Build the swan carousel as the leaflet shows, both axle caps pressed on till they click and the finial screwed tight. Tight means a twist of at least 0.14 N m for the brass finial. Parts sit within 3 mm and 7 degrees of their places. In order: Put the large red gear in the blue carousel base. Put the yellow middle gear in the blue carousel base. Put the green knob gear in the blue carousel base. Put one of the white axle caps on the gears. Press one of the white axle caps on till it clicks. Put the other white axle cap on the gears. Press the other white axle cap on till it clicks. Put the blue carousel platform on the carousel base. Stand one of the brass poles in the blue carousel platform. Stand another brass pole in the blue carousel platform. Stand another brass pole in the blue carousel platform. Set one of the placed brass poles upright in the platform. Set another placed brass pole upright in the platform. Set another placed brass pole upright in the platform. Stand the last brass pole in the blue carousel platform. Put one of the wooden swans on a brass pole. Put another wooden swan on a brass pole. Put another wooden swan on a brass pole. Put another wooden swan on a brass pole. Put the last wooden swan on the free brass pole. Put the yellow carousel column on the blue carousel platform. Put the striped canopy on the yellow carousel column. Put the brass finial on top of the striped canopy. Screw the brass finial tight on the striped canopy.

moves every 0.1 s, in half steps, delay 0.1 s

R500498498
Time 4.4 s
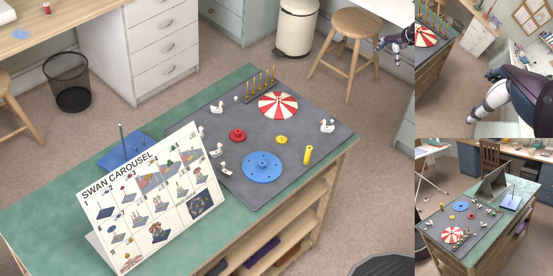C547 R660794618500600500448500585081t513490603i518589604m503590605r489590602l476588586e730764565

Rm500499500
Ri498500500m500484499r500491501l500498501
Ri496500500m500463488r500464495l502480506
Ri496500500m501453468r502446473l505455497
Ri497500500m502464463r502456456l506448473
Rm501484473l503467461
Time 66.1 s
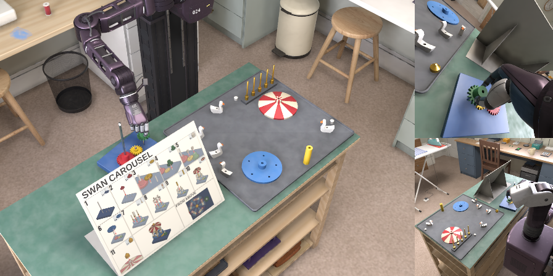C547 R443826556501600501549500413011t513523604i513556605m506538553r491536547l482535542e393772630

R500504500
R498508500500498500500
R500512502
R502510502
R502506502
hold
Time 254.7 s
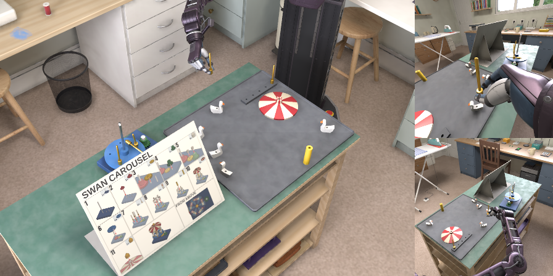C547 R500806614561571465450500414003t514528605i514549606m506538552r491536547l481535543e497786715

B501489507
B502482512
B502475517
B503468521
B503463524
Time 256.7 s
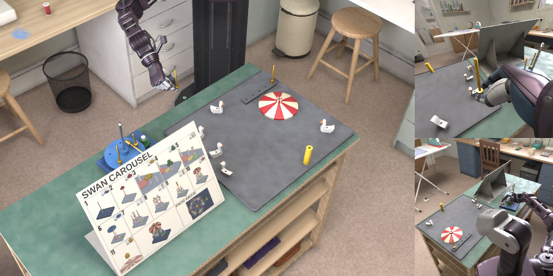C547 R469806589571571496494500400003t513528605i514549606m506538552r491536547l481535543e423786680

B505452532
B505456529
B504462525
B503468521
B502474517
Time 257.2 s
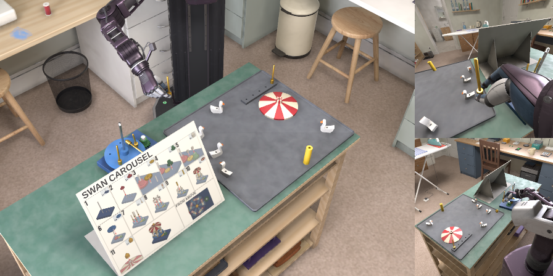C547 R464807581571571504505500400003t513528605i514549606m506538552r491536547l481535543e407786666

B502479514
B501486509
B501492505
B504495504
B513491508
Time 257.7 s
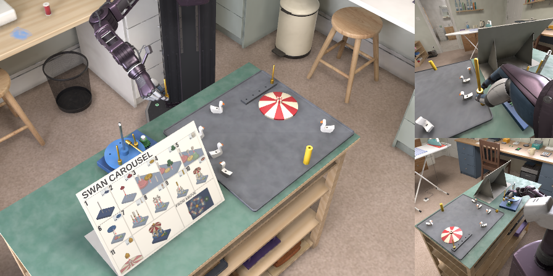C547 R462806579571571506509500400003t513528605i514549606m506538552r491536547l481535543e401786660

B526482514
R497506493 B537475520
B541472523
B538474521
B529480516
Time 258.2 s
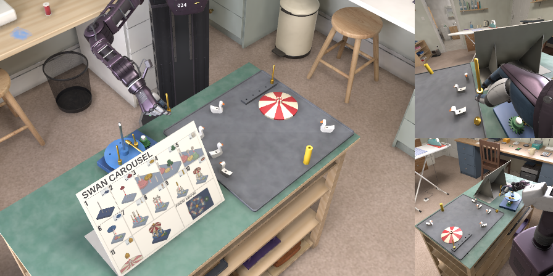C547 R465807558570570511515501401003t513528605i514549606m506538552r491536547l481535543e399786639

B515489509
hold
hold
hold
hold
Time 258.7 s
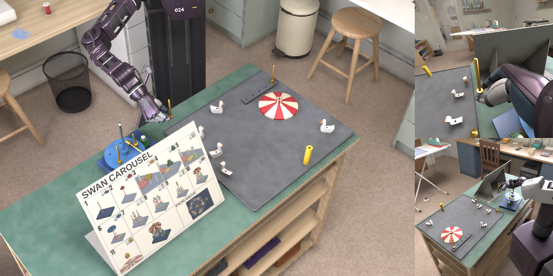C547 R467806553570571512517500401003t513528605i514549606m506538552r491536547l481535543e398786628

hold
hold
hold
hold
hold
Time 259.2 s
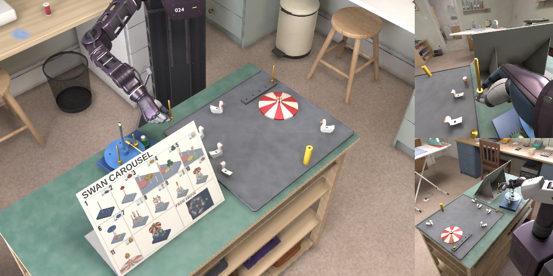C547 R467807553570571512517500401003t513528605i514549606m506538552r491536547l481535543e399786628

R480496502500504500500t502510497
R456496504500508500500i501489496
R427496514500516502500t502509497
R411498523500524502500i501490497
R403504523500530502500t501509498m500500501
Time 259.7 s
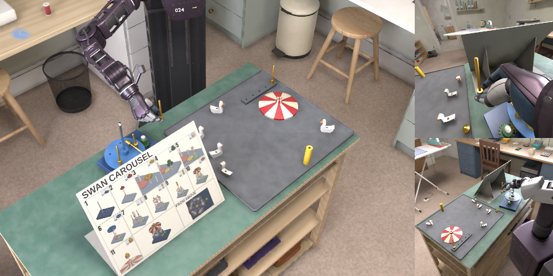C547 R457806553570571507509501400004t514528605i513549606m506538552r491536547l481535543e393786631

R399510517500534502500t501509498
R405518504500536502500r500500501l500500501
R409524491500536502500i502491497
R414532476500536502500
R420538462500536502500
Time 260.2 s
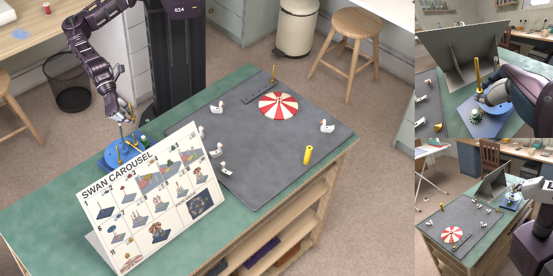C547 R432811554568572486479501402004t514527605i514549606m506538553r491536548l481535543e378783643

R429542448501534504500
R442546440501530504500
R456546441500526502500
R468544449500520502500
R483538467
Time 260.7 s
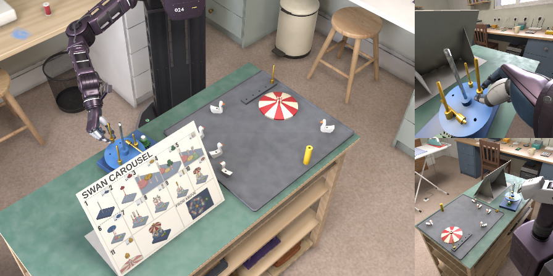C547 R416822540561573470455501411004t514527605i514549606m506538553r491536548l481535543e382786640

R495532485
R501518496
hold
R502498502500502500500
hold
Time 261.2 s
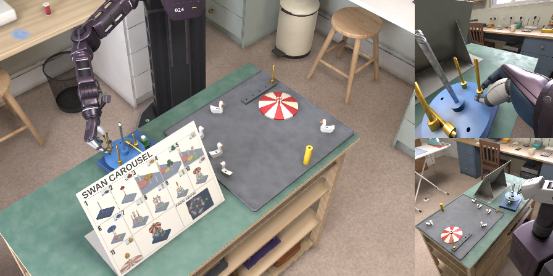C547 R414827536560574469453501412004t514527605i514549606m506538553r491536548l481535543e387789637

hold
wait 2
R501502504496500503500
R499506506494500503500
R499506506t500508498m500499501l501499500
R501506504
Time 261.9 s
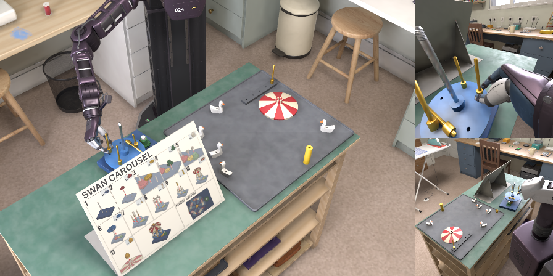C547 R414828537559574467452499412004t514527605i514549606m506538553r491536548l481535543e386790638

R502506502
R502508502
hold
hold
hold
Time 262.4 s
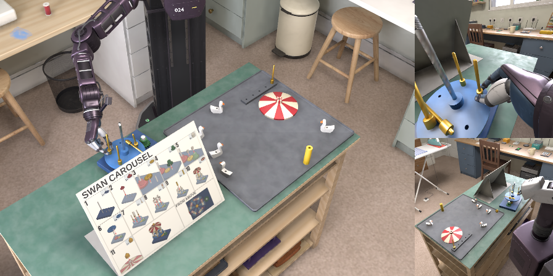C547 R414830537559574467452499412004t513527605i514549606m506537554r491536548l482534543e386791638

R502500502498496500500
R502504500498494500500
R502504500500494500500
R502502500500494500500
hold
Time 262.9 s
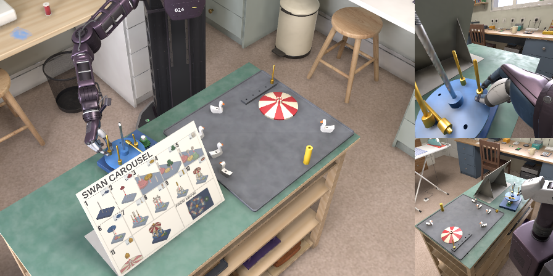C547 R414831536560573468455498411004t513527605i514549606m506537554r491536548l482534543e387791637

hold
hold
hold
hold
R502500502
hold
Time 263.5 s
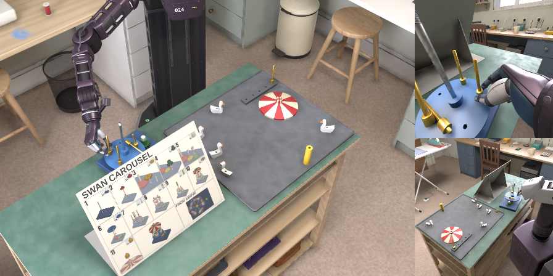C547 R414831536561573469456498410004t513527605i514549606m506537554r491536548l482534543e388791637

hold
hold
Rt501505499i500496499
Rt499500500i500499500
Rt500498500i500502500
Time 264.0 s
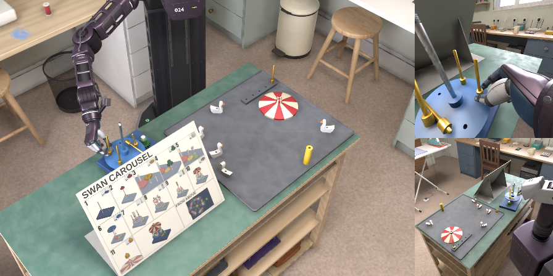C547 R414831536561573469456498410004t513527605i514550606m506537554r491536548l482534543e388791637

Rt500496500i500504500
Rt500491499i500510499m500500502r500500501l500500501
Ri499509499m500501503r500499504l500500503
Rt499492499i499505499m500500505l500499502
Rt499499500i499501500m499500505r500498505l501498503
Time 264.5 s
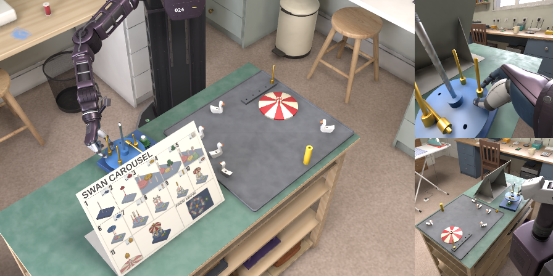C547 R414832536560573469456498410017t513518604i513559605m506538556r491535550l482534545e388791637

Rl501499503
R503496504t500502500r500499503l501499502
Rt500502500m500500501l500500501
Rt500502500m500500501l500500502
Rr500500501
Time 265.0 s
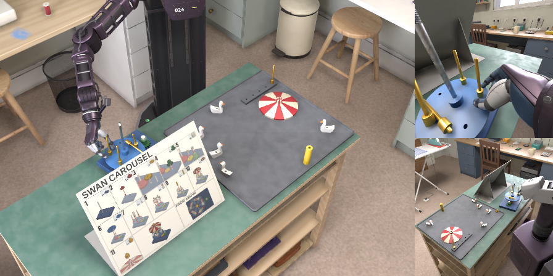C547 R414831536560573469456498410016t513519604i513559605m505537561r491534555l482533549e388791637

Rm500500501
hold
R500496502i500499500
R491484508t500505499i500495499r500500499l500500499
R481472516t500503500i500497500m500500501r501500500l501500500
R479462528503504504500t500504499i500496499m500499500r500500499l500500499
R485458541505508507500t500499500i500501500m500500501r500500501l500500501
R507462556510516512500t500503499i500496499m500500499r500500499l500500499
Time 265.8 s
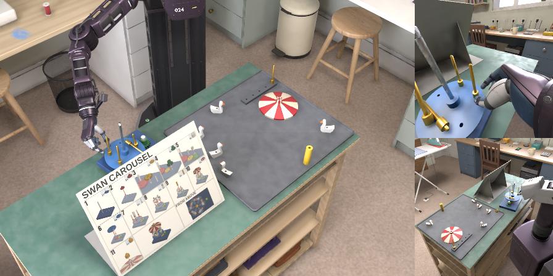C547 R411827539560574469455498410010t513523604i513556605m505537562r492534555l482533550e384789640

R525470565514522518500t500506499i500494499m500500497r500500498l500500498
R544476561514526522500l501500498
R556482548514526522500t500497501i500503501m500500501r500500501l500500501
R569492521516526519500m500500502
R575502498516524517500
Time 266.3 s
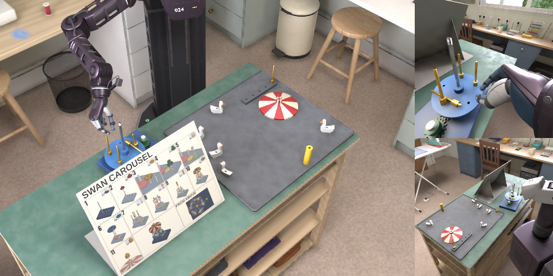C547 R417820552542585467440499420003t513528603i513551604m505536560r492534554l482533548e378784644

R561518486510514510500m500500501
R536528487505506505500m500500501
R513522493
hold
hold
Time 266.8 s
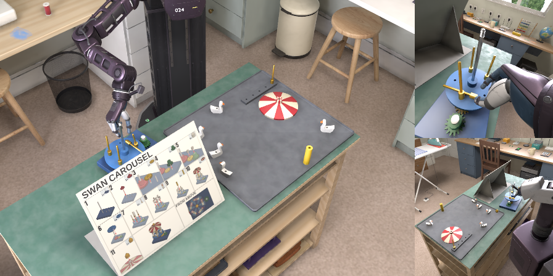C547 R428824550531590470431500427011t513523604i513556605m505536562r492534555l482533550e388788635

hold
R507512497
R513524491
R515528491
R511524494
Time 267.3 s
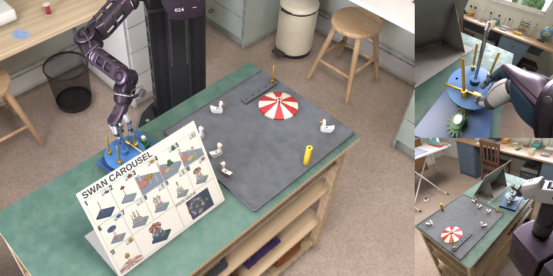C547 R429828549532590470431500427011t513523604i513556605m505536562r492534555l482533550e390789634

R507518497
R506512499
hold
hold
hold
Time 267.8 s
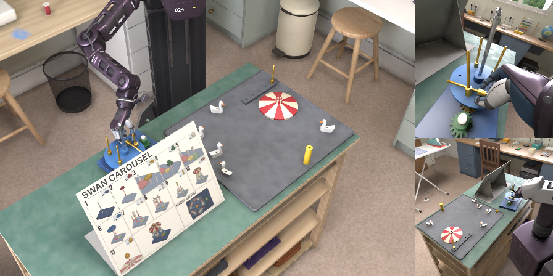C547 R431831548532590470431500427011t513523604i513556605m505536562r492534555l482533550e392791634

hold
hold
R500496502
hold
hold
hold
R500500500
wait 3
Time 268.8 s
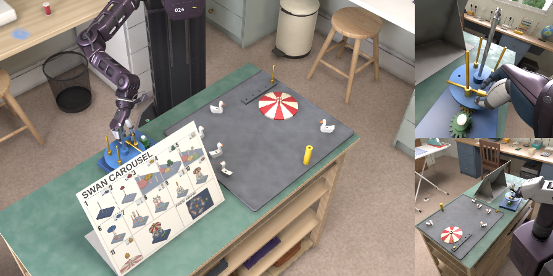C547 R430831548532590470431500427011t513523604i513556605m505536562r492534555l482533550e392791634

Rt500505500i500495500
hold
Ri500495500
Rt500504500i501495500
Rt499504500i500496500
Rt500503499i500496499
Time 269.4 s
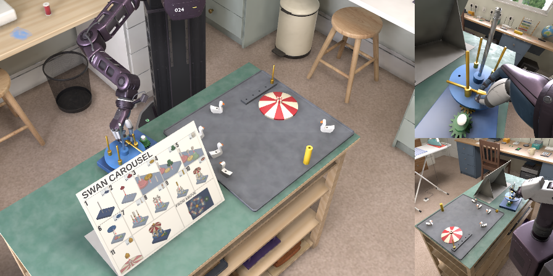C547 R430831548532590470431500427004t513527605i513551606m505536562r492534555l482533550e392791634

Rt501508497i501492497m500500498r500500498l500500498
Rt501510496i502490496m500500497l501500498
Rr500500497
Rt501511497i502490497m500500497l501501498
R500494502m500500497r500500498
R496490503r500500498l500500498
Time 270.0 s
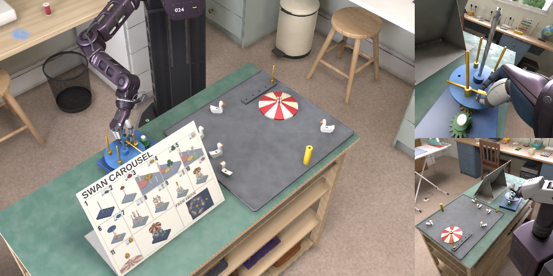C547 R430831548532590470431500427002t513528604i514549605m505537559r492534553l483533547e392791634

R491488504i501489496m500500497r500500498l500500498
R480488512
R467488520m500500498r500500498l500500498
R453488533t501509497i501491497m500500498r500500498l500501498
R445488541t501506498i501495498m500501498r500501498l500501499
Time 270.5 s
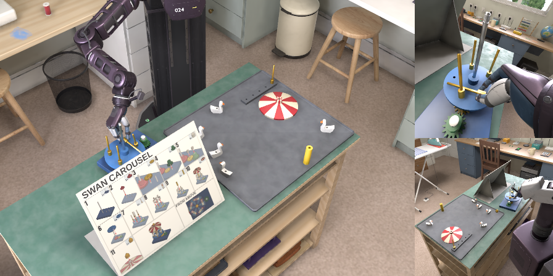C547 R426829550531590470431500427002t513528604i513549605m505537555r492534550l482533545e388790636

R444484547t501505499i501496499m500501500r499501500l500501500
R449482544m500500502l500500501
R469486530t500502500i500498500r500501501l500500502
Rt499502499i500497499l500500501
Rt499501501i500499501m500500507r500499506l500499506
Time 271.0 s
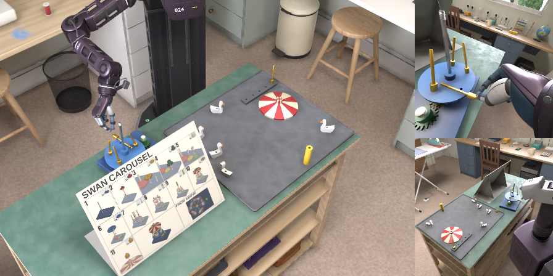C547 R414826559531590469431499427000t514533603i514545604m505537556r491535549l482534545e377784645

R502500500i500499501
Ri500498501
Rt500504501i500497500r500500502
Rt500503499i500496499l501500500
Rt501510497i502490497m500500498r500500498l501500498
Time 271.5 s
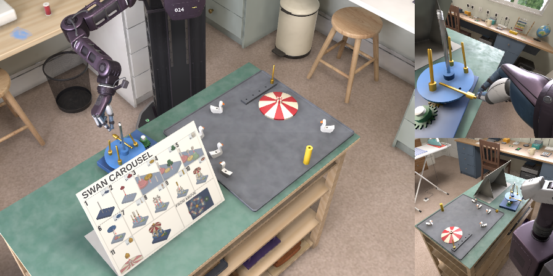C547 R414826559532590470431500427000t513533605i514544606m505537562r491534555l482533550e377784646

Rt501508497i502492497m500500497
Rt500506498i501494498l500500498
Rm500500497r500500498l500500498
Rl500500498
hold
R504500499495500495500t501502499i501498499
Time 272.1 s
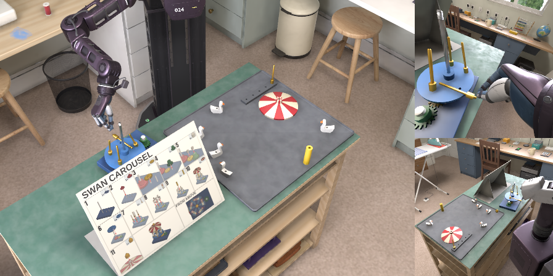C547 R414826559532590470431500427000t512535605i514543606m506537558r492534552l482533547e377784646

R508500499490498490500t500493500i499506501m500499502r500500502l500500501
R508502499487498486500t500487500i499514500m500499504l500500503
R507502497487496484500t500487500i499514500m500500504
R509502496484496483500i499510499r500500502l500499502
R509502496484498483500l500500501
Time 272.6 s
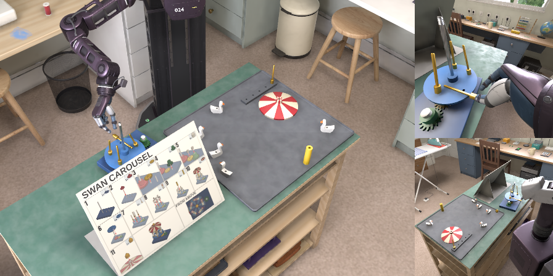C547 R415826558540584464432500426008t512525605i513554606m506536561r492534554l482533549e375785648

R509504496485498485500
R509502496487498484500
R507502497490498490500
R504500499
hold
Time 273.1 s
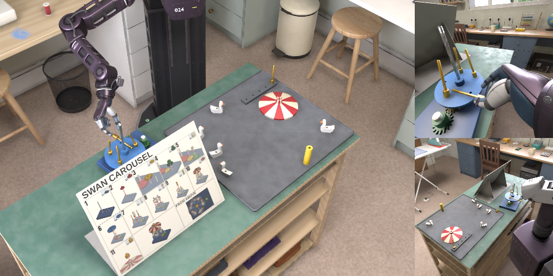C547 R417827557551574456434500425014t513521604i513558605m506537562r492533555l482533550e374786650

hold
R500510502
R500520502
R500526502
R500522502
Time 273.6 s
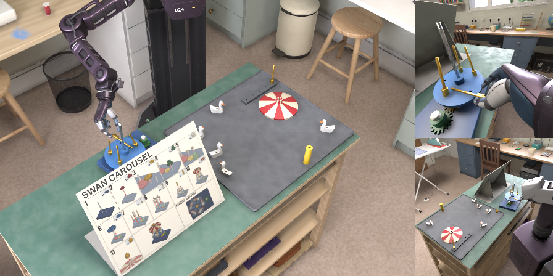C547 R417829557551573455434500425014t513521604i513558605m506537562r492533555l482533550e374787650

R502516502
R502510502
hold
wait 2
R504500499t500505500i500496500
hold
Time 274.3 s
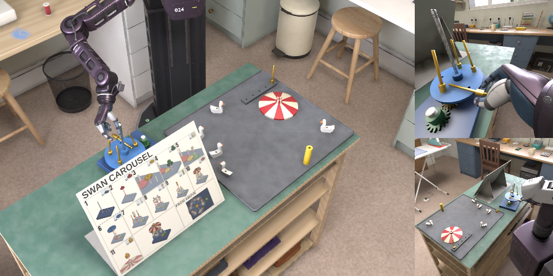C547 R417832557551573455434500425014t513521604i513558605m506537562r492533555l482533550e374788650

R504500499t500505500
Rt500504500i500496500
Rt500504500i500496500
Rt500504500i500496500
Rt500504500i501496500
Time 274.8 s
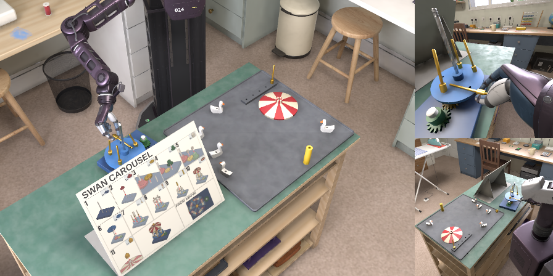C547 R418833556551573455434500425005t513527605i513553605m506537562r492533555l482533550e375789650

Rt500502499i500497499
Rt500507498i501493498m500500499r500500499l501500499
Rt501510496i502490496m500500497r500500497l501500498
R502498502
R502494502t501511497i501490497m500500497l501500498
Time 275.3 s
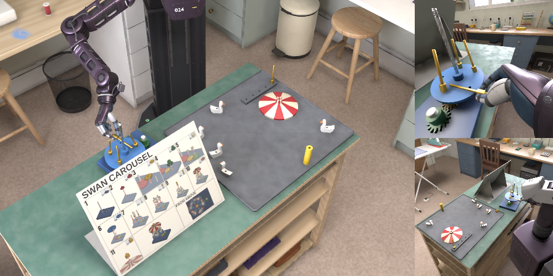C547 R418833556551573455434500425003t513529604i513551605m506537561r492533554l482533549e375789650

R502490502i501490497m500500497r500500498l500500498
R500488502r500500498
R500492502500500498500m500500497r500500498l500500498
hold
R502498502m500500498r500500498l500501498
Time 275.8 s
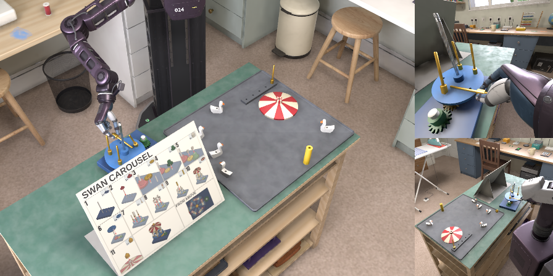C547 R418831556551573455434500425002t512529604i513551605m506537557r492533551l482533546e375788650

Rm500500498
hold
Rm500500498r500501499l500501498
hold
hold
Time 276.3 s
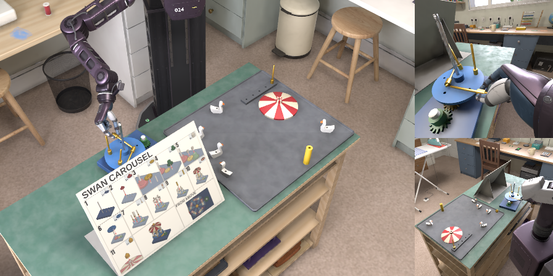C547 R418831556552573455434500425002t512529604i513551605m506537554r492533549l482534544e374788650

hold
R500496502t502510497m500501500r500501499
R500494502
R500490502
R499486504
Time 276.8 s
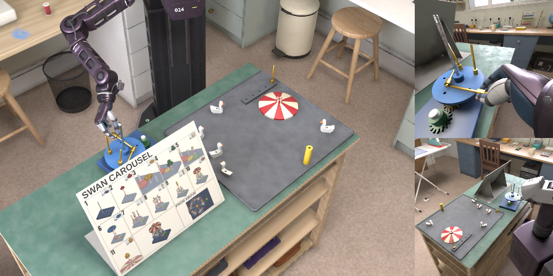C547 R418831556552573455434500425003t513529605i513551605m506538553r492535548l482535543e374788650

R497480505r499501499
R497476505
R495470507
R494466509
R495476507
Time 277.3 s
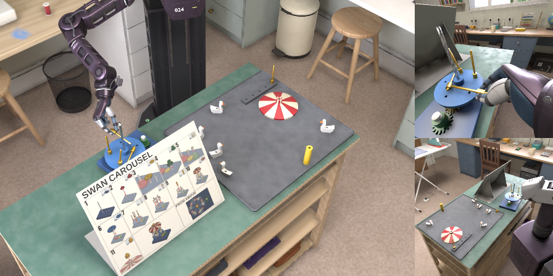C547 R417826557552573455434500425003t513529605i513551605m506538553r491536547l482535543e373785651

hold
hold
hold
hold
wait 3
R527492501500496502500
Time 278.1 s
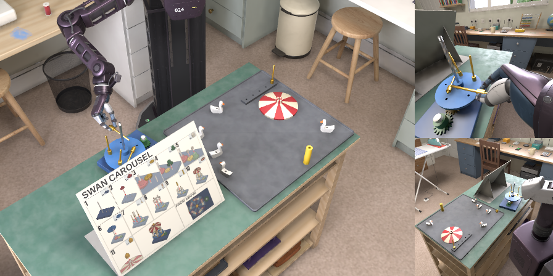C547 R416823558552573455434500425003t513529605i513551605m506538553r491536547l482535543e372784652

R554486504500490502500
R581484509503480506500
R599488516505470507500
R605492517505464507500
R603496519503462507500
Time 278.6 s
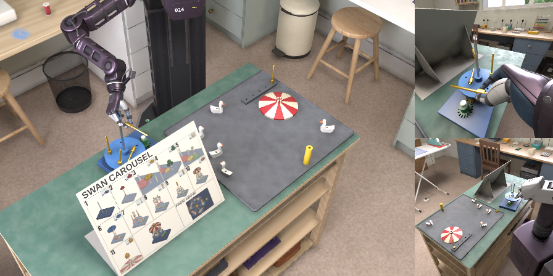C547 R433821560555576465447500415003t513529605i513551605m506538553r491536547l482535543e376786647

R595498519503462507500
R591500517504462509500
R587500516504462509500
R587502516502460510500
R585504516501460508500e535498469
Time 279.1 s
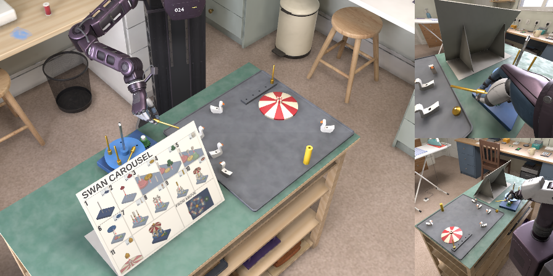C547 R456821565557581487477500403003t513529605i513551605m506538553r491536547l482535543e384789639

R583504517500462508500
R583504517500462510500
R583504517500462510500
R583506517500462510500
R583508517498462509500
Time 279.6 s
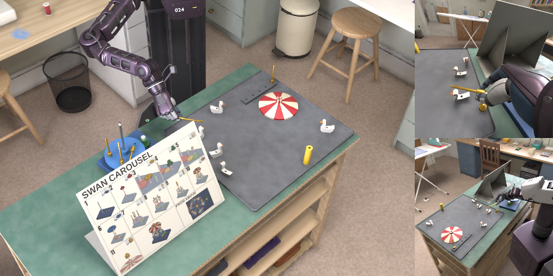C547 R476823569551586505510500401003t513529605i513551605m506538553r491536547l482535543e395789631

R583508519498462509500
R585510518498462509500
R591510519496462509500
R596514520496462509500
R600516522496462509500
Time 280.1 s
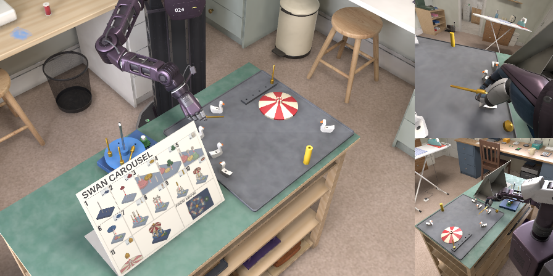C547 R497826574540590519543500410003t513529605i513551605m506538553r491536547l482535543e411790623

R602520523495464507500
R602522523493468507500
R592526521495474505500
R564530514496484503500
R534532510
